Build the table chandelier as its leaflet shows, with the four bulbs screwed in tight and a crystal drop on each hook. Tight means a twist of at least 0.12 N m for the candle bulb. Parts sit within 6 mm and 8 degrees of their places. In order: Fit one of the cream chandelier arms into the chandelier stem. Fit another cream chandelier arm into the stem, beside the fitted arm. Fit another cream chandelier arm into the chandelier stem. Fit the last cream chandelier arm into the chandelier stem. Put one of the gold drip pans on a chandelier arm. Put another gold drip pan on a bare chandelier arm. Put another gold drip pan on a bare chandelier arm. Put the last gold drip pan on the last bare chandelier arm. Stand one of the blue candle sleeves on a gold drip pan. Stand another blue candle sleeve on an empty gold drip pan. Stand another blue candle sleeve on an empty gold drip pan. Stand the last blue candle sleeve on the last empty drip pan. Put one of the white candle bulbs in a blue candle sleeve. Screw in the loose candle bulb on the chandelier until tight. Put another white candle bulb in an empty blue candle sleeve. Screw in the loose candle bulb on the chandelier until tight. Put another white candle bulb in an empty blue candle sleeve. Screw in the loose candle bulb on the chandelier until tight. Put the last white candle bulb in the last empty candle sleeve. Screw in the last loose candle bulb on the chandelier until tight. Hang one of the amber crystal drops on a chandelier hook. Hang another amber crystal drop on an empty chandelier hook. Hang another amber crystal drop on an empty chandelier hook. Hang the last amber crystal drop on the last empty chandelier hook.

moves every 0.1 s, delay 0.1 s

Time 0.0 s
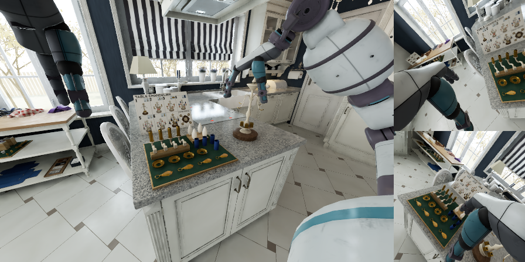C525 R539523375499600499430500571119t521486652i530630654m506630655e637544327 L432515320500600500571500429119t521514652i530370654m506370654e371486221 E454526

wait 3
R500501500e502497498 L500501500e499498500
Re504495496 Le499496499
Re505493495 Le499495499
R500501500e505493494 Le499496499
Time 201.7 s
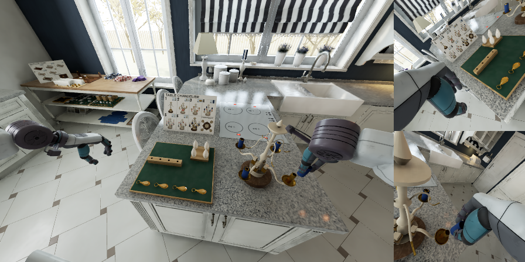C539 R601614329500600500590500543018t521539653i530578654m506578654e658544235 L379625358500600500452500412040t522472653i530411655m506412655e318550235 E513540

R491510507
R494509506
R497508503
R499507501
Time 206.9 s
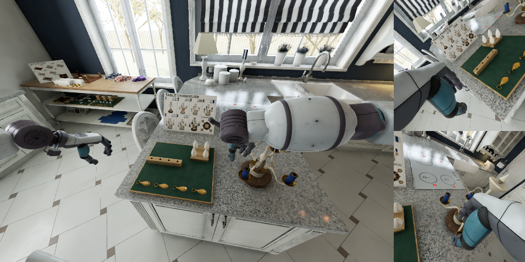C539 R536620353498600500583502555045t522525653i530591654m506591654e617538303 L379625358500600500452500412040t522472653i530411655m506412655e318550234 E513540

R459531545501497499500e452519534
R461532545e454521528
R463533544e455523525
R466530540e458522520
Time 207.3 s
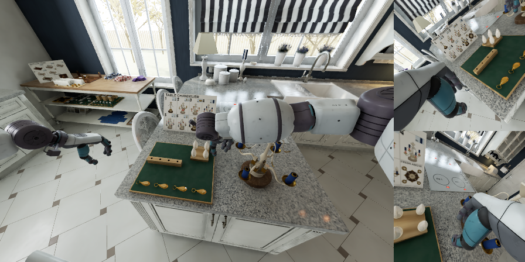C539 R520632371500600499581500558045t522525653i530591654m506591654e597545316 L379624358500600500452500412040t522472653i530411655m506412655e318549234 E513540

R471528535501500500500
R478522527e473524510
R485518519e483522506
R493511510
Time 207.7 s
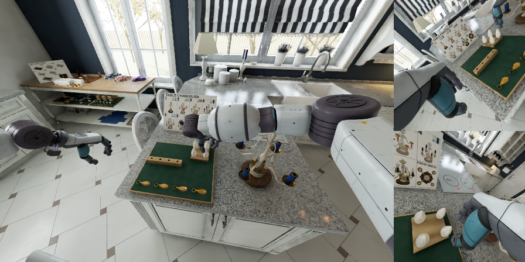C539 R508643385501600499581500558045t522525653i530591654m506591654e585554322 L379625358500600500452500412040t522472653i530411655m506412655e319549234 E513540

hold
hold
hold
hold
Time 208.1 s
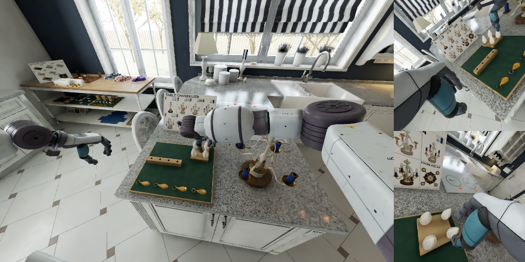C539 R507644386500600500581500558045t522525653i530591654m506591654e584555322 L379624358500600500452500412040t522472653i530411655m506412655e318549234 E513540

hold
R501509501
R501518501
R500524500
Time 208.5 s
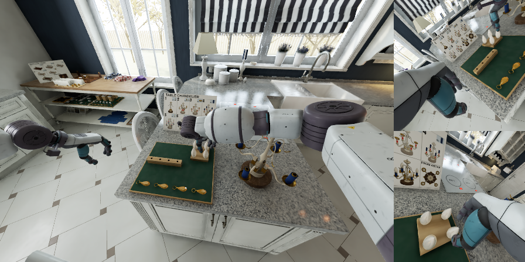C539 R508646386500600500581500558045t522525653i530591654m506591654e584557322 L379624358500600500452500412040t522472653i530411655m506412655e318549234 E513540

R499522500
R500521500e496510499
R500520500e496508499
R500512500
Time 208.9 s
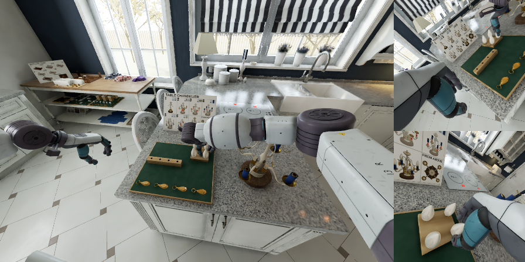C539 R508655387500600500581500558045t522525653i530591654m506591654e582562322 L379624358500600500452500412040t522472653i530411655m506412655e318549234 E513540

R500505500
hold
hold
hold
Rt500504500i500498500m500497500
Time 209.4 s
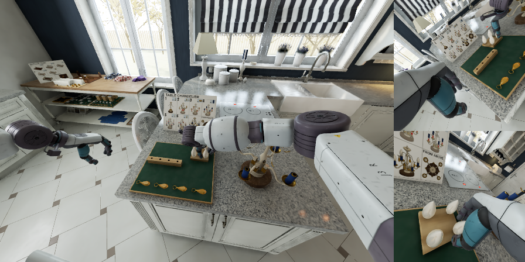C539 R508658387500600500581500558045t522525653i530591654m506591654e582563322 L379625358500600500452500412040t522472653i530411655m506412655e318550234 E513540

Rt500507500i500494500m500494500
Rt500510500i500491500m500491500
Rt500510500i500489500m500490500
Rt500502500i500499500m501500500
Rt501509497i500495498m500499499
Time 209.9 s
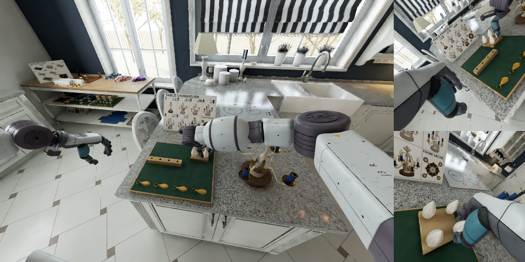C539 R508658387500600500581500558027t522534653i530582655m506581654e582563322 L379625358500600500452500412040t522472653i530411655m506412655e318550234 E513540

Rt502518494i500490496m500497498
Rt502521494i500487496m500494498
R500497500t502520494i500486496m500493498
R500493500t502520494i499485496
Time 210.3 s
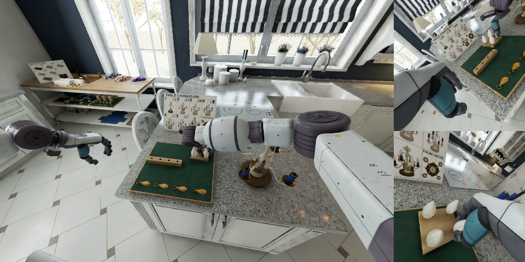C539 R508657387500600500581500558024t522538652i530582654m506582653e582563322 L379625358500600500452500412040t522472653i530411655m506412655e318550234 E513540

R500486500t502521494m500493498
R500480500i499485496
R500481500t502522493i500484495m501493498
R500490500t502523493i500483495m501492498
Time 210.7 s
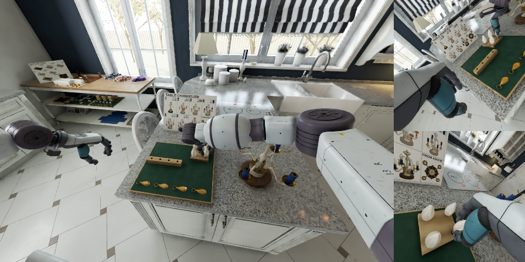C539 R508651387500600500581500558023t522537652i529582654m505582653e583560322 L379625358500600500452500412040t522472653i530411655m506412655e318550234 E513540

hold
hold
hold
R501488500500495500500e506488499
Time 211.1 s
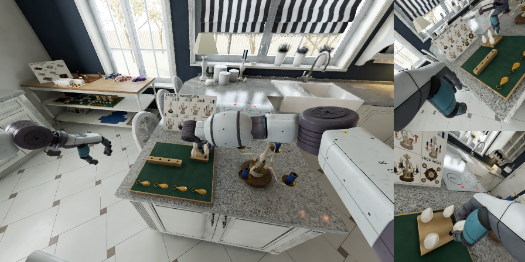C539 R508650387500600500581500558023t522537653i530581654m506581654e583559322 L379625358500600500452500412040t522472653i530411655m506412655e318550234 E513540

R503475500500489500500e515477497
R508459501501480500500e528465492
R515453501500473500500e540462485
R524448504501465500500e553458475
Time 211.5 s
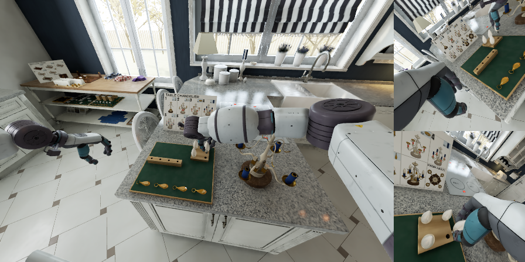C539 R510639387501600501569499573023t522537653i530581654m506581654e593547318 L379625358500600500452500412040t522472653i530411655m506412655e319549234 E513540

R532449506501460500500e562460465
R537456508502457499500e564467458
R539463510502457499500e560475456
R539471512502458499500e552481457
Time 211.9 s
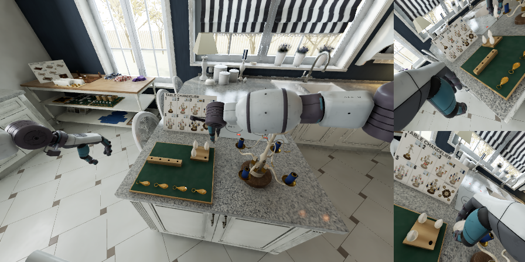C539 R522620390502600503520497598023t522537653i530581654m506581654e616533304 L379625358500600500452500412040t522472653i530411655m506412655e318550234 E513540

R538478513501460499500e541479462
R534483512501465499500e528479470
R530487510500470499500e519484478
R526491509500474499500e514492483
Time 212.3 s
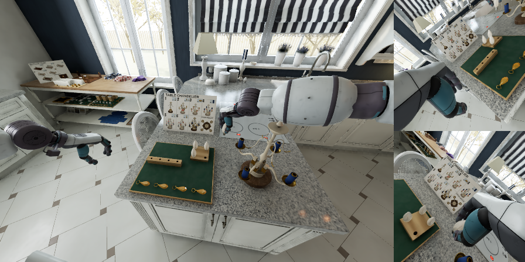C539 R536611394503600506468496594023t522537653i530581654m506581654e627525291 L379624358500600500452500412040t522472653i530411655m506412655e318549234 E513540

R525492509500475500500
R525494508500476500500
R526497507499477499500e508511494
R526497507499477499500e507517497
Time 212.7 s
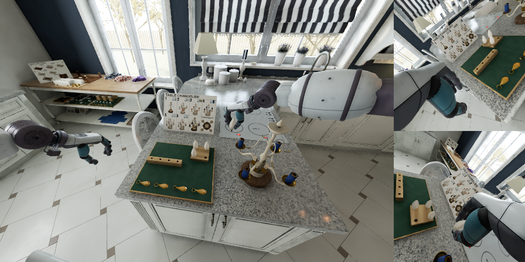C539 R546608397503600507437496578023t522537653i530581654m506581654e632527287 L379625358500600500452500412040t522472653i530411655m506412655e318550234 E513540

R527495507499475499500e505524498
R529497505498473499500e503531501
R532496504498471499500e499528505
R537500501497467499500e494526510
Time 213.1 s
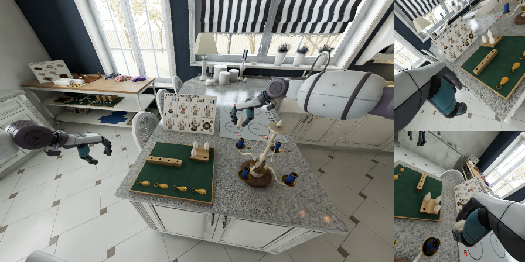C539 R558606399502600507414498551023t521537653i530581654m506581654e633537287 L379624358500600500452500412040t522472653i530411655m506412655e318550234 E513540

R543501499496463498500e488521516
R548500495496459498500e482515519
R550504489495457499500e479511522
R552506483495457499500e480507519
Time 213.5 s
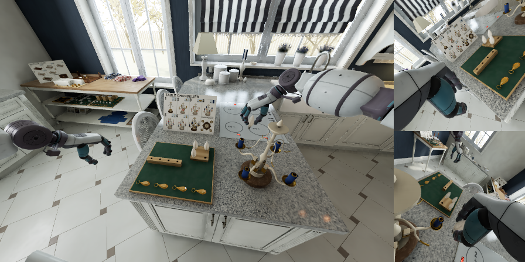C539 R575606397500600505400500500023t521537653i530581654m506581654e628544292 L379624358500600500452500412040t522472653i530411655m506412655e318549234 E513540

R553508477495457498500e483505516
R552508474496461498500e490502509
R548508473497467498500e497500502
R539510475498475498500e502501497
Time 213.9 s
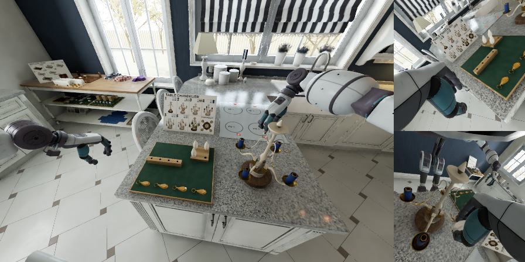C539 R595609387498600502416500446023t521537653i530581654m506581654e626546295 L379624357500600500452500412040t522472653i530411655m506412655e318549234 E513540

R530509480498482498500e504500496
R518508487498489498500
hold
R501500499
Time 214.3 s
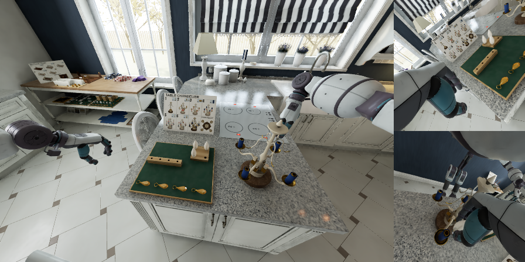C539 R606612380499600501430500428023t521537653i530581654m506581654e627546294 L379624357500600500452500412040t522472653i530411655m506412655e318549234 E513540

hold
hold
hold
Rt504523493i499485496m500492497
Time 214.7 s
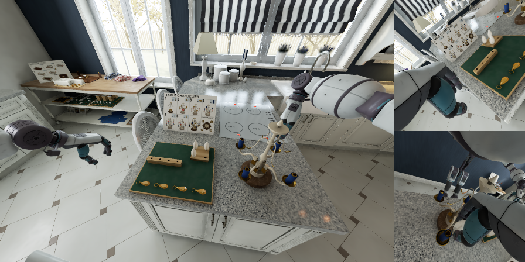C539 R606612380500600500430500429023t521537653i530581654m506581654e627546294 L379624358500600500452500412040t522472653i530411655m506412655e318549234 E513540

hold
hold
R507503499499500502500
R513505499499500504500
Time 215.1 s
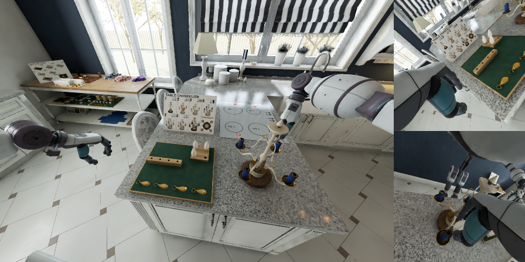C539 R608613380498600499430498429023t523537653i529581654m505581654e627546294 L379624358500600500452500412040t522472653i530411655m506412655e318549234 E513540

R511508499
R505508500
R500508500
R499507500t501523493i500484495
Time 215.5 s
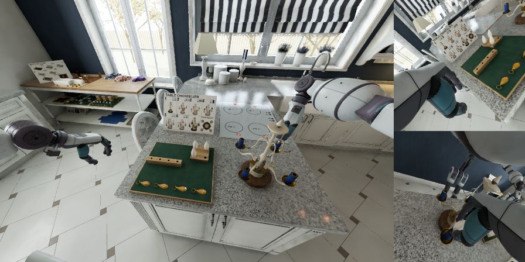C539 R609616380496600499430497429023t523537653i529581654m505581654e627549294 L379624358500600500452500412040t522472653i530411655m506412655e318549234 E513540

R499505500
hold
hold
R500502500
R500503500500503500500
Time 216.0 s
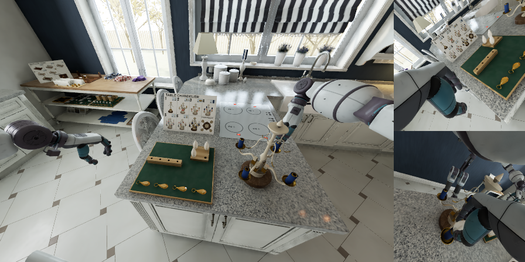C539 R609617380496600499430497429023t522537653i530581654m505581654e627549294 L379624358500600500452500412040t522472653i530411655m506412655e318549234 E513540

R500503499500521500500e515501484
R500503498500541500500
R500503497500552500500e541502452
R500503496501554501500
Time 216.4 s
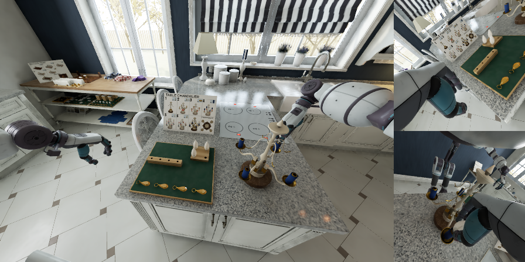C539 R609617380498600500406498467023t521537653i530580654m505580653e636550284 L379625358500600500452500412040t522472653i530411655m506412655e318549234 E513540

R500502497502554501500e541497441
R499502498502554501500
R498502498502551502500e530491446
R499502498502548502500
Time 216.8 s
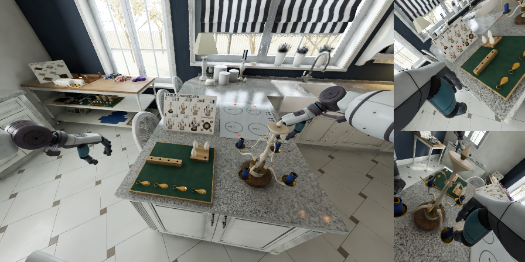C539 R609618379499600502408499539023t521537653i530580654m505581654e649547262 L379625358500600500452500412040t522472653i530411655m506412655e318550234 E513540

R499502499502543502500
R498502500502536501500e511486473
R498502500502532501500
R498502500502530500500
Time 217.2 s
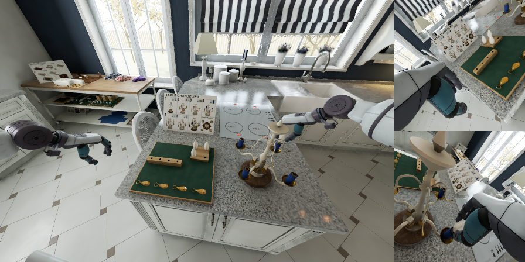C539 R608618380500600503440498580023t521537653i530580654m505581654e654542251 L379624358500600500452500412040t522472653i530411655m506412655e318550234 E513540

R499502500501529500500
R499502500501528500500
R499502500501528500500e501497497
R499502500501526500500t504523492m501491496e502508497
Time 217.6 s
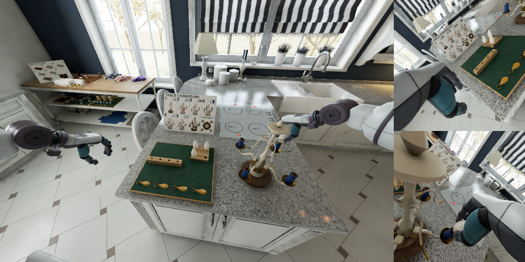C539 R608618379501600503476497597023t520537653i530580654m505581654e655537248 L379625358500600500452500412040t522472653i530411655m506412655e318550234 E513540

R500502500501516500500
hold
hold
hold
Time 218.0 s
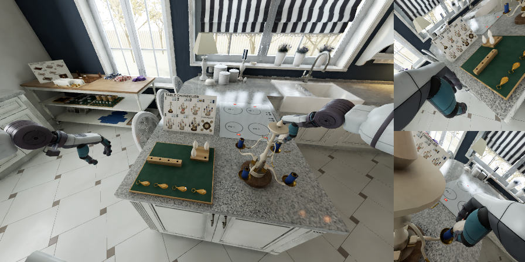C539 R608617379502600503490497599023t521537652i530580654m506581654e655539248 L379624357500600500452500412040t522472653i530411655m506412655e318549234 E513540

Rt505522494i499486496
R501502500500501500500t502511497i499493498m500496498
Rt499500500i500499500m500500501
Rt500499500i500501500m500501500
hold
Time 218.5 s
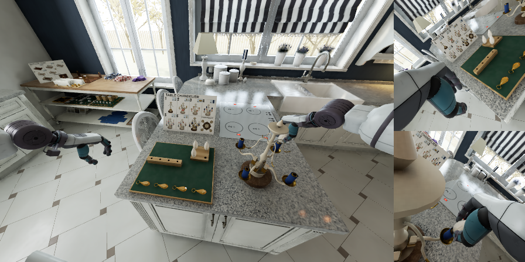C539 R608618379502600503491497599027t521535653i530582654m506582654e655539248 L379624357500600500452500412040t522472653i530411655m506412655e318549234 E513540

Rt500500499i500501500m500501500
Rt500499500i500501500m500502500
Rt500494500i500505500m500506500
R500501500t500491501i500508500m500507500
Rm500504500
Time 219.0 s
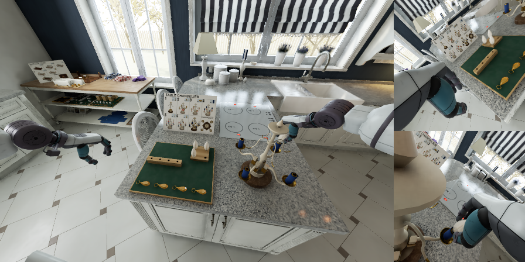C539 R608618379502600503491497600037t521530653i530587654m506588654e655540247 L379624357500600500452500412040t522472653i530411655m506412655e318549234 E513540

Rt500496500i500502500
R500500501496493499500t501500500
R500499502489484497500
R499498504483477496500
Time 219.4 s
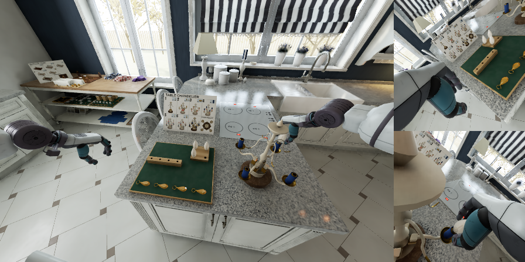C539 R608618379504600497481503598042t521527653i530589654m506589654e654538251 L379624358500600500452500412040t522472653i530411655m506412655e318549234 E513540

R497498505481473496500
R496499504480467493500
R496500502480460489500
R495500500484453488500e472496547
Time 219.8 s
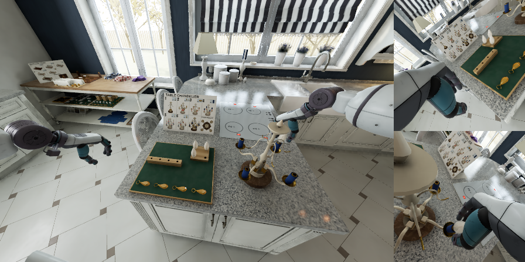C539 R608617379520595476443531576041t522527653i530589654m506589654e646537267 L379624357500600500452500412040t522472653i530411655m506412655e318549234 E513540

R496500498491447490500e478498534
R498499497496443494500e486501521
R501500495498442497500
R502502495498442499500e493506511
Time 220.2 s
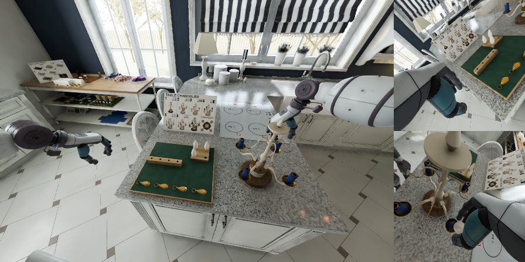C539 R608617379542591494410542514041t522527653i530589654m506589654e641538277 L379625357500600500452500412040t522472653i530411655m506412655e319549234 E513540

R503500496499442499500e495503507
R503500497499442499500e495501506
R503501497499442499500
R504500499499442499500e498499503
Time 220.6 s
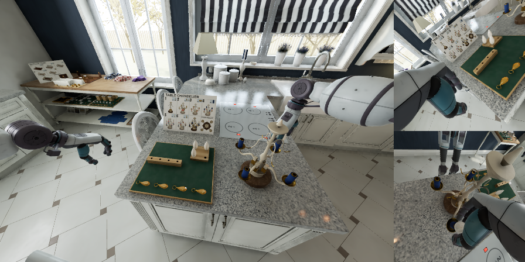C539 R609617379533590527429543444041t522527653i530589654m506589654e639539279 L379625358500600500452500412040t522472653i530411655m506412655e318550234 E513540

R505501499499442499500e499498502
R505501500499442499500e500497500
R505499501499442499500e501497497
R504499501500454499500e501497498
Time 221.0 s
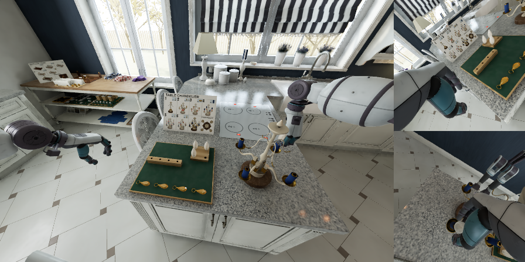C539 R609617379503591542491542410041t522527653i530589654m506589654e640538278 L379624358500600500452500412040t522472653i530411655m506412655e318549234 E513540

R502500500500475499500
hold
hold
R500500501
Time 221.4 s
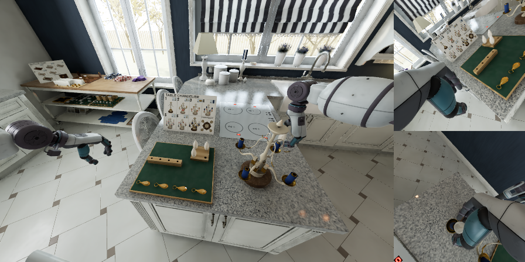C539 R609617380495591542512542410041t522527653i530589654m506589654e640538278 L379625358500600500452500412040t522472653i530411655m506412655e318550234 E513540

hold
hold
Rt500503500i500497500m500497500
Rt500506500i500494500m500493500
Rt500509500i500491500m500496500
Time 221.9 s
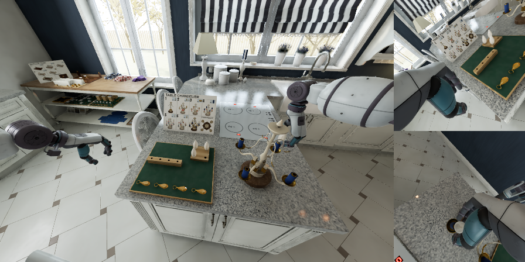C539 R609617380495591542512542410036t522530653i530586654m506586654e640538278 L379625358500600500452500412040t522472653i530411655m506412655e318550234 E513540

Rt500503500i500496500m500495500
Rt500498500i499500500m500499500
Rt500507498i499495499m500497499
Rt501518495i499489497m501494498
Ri500489497
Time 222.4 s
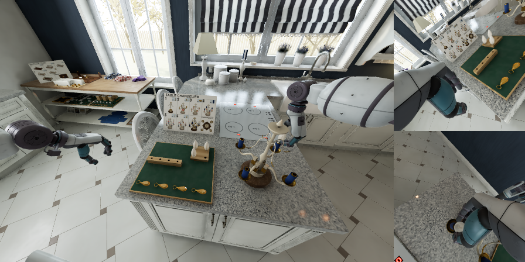C539 R609617380495591542512542410028t522534653i530582654m505584654e640538278 L379625358500600500452500412040t522472653i530411655m506412655e318550234 E513540

R499500500500513500500t501517496i500489497m501493498
R497500499500535500500i500488497e498502503
R496500499500552500500t502517496m500492498
R495500500500558501500t503519495i499488496e498502503
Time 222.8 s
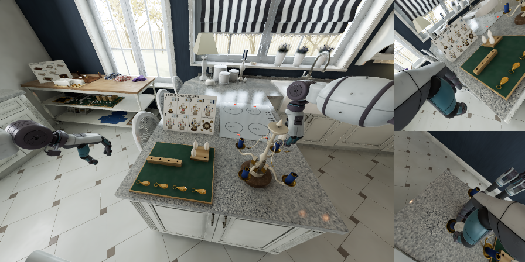C539 R609617379512591540475542413027t521535653i530581654m506584654e639539279 L379625358500600500452500412040t522472653i530411655m506412655e318550234 E513540

R495501501500559501500t503522494i499486496m500491497e499501501
R496500502501560500500t503524492i499485495m500490496e500499499
R497501503501560500500i500484495e502500497
R497500503501560501500t504524493
